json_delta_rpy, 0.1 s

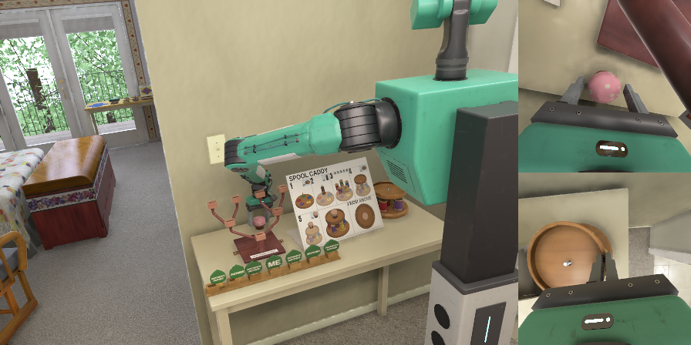R 576 -218 111, 33 7 -94, 21 -98 0, 5. L 615 442 30, -3 13 -99, -27 95 13, 76. Base. Camera -795 676 849, 91 -17 -38, -21 -97 -9

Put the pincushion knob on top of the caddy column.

{"right": {"grip": 0.20}, "left": {"position": {"x": -0.1, "y": 0.0, "z": 0.5}, "rotation": {"roll": 0.0, "pitch": 0.1, "yaw": 0.5}, "grip": 0.32}}
